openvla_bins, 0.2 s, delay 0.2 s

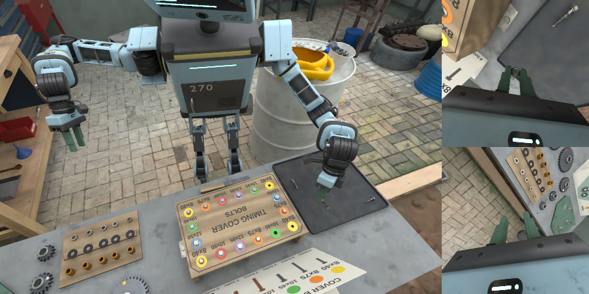R -501 -5 764, 7 90 42, -8 43 -90, 33. L 357 176 782, -4 82 57, 66 -41 64, 19. Base. Camera 838, -2 -64 -77

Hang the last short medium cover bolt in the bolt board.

128 128 128 128 128 128 76 115 130 112 136 99 128 1 128 128 128
